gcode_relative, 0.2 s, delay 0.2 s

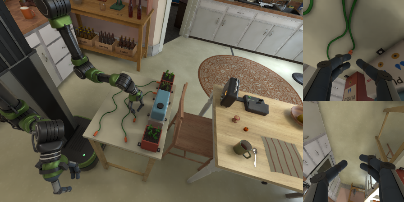R 461 -409 192, 36 -17 -92, -12 96 -23, 29, tips 0 -23 146, 12 22 147, -12 22 147. L 572 82 82, 12 -24 -96, 84 55 -3, 12, tips 0 15 145, 12 -14 147, -12 -14 147. Base. Camera 723 -452 877, -7 63 -77, 96 25 12

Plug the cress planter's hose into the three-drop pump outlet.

T2 G91 G1 X0.1 Y-6.1 Z-1.8 A1.2 B0.3 C-5.2 S30.5
